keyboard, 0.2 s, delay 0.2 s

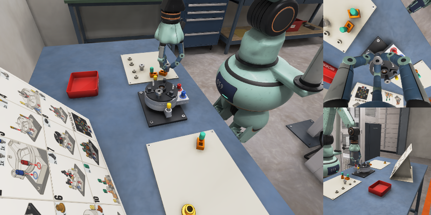R 36 323 583, 0 100 -1, 48 -1 -87, 18, tips 0 -17 146, 15 9 146, -15 9 145. Base. Camera 453, 3 68 73, 100 -4 0

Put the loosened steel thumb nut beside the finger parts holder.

> a11 f14 w40 e23 x14
